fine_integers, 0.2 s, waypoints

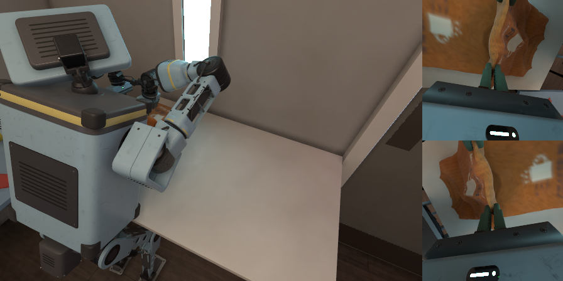R 385 31 193, -9 26 -96, 99 -11 -12, 7. L 395 154 193, -15 -16 -98, -98 12 13, 7. Base. Camera -311 -546 887, 68 23 -70, 37 -93 5
38549,3105,19332,-21593,-19018,-1532,749,39482,15395,19335,19497,-21739,283,736,0,0,0

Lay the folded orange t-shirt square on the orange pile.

40313,2733,18832,-21671,-19211,-1776,725,41246,15024,18335,19573,-21847,556,726,-4,-3,1
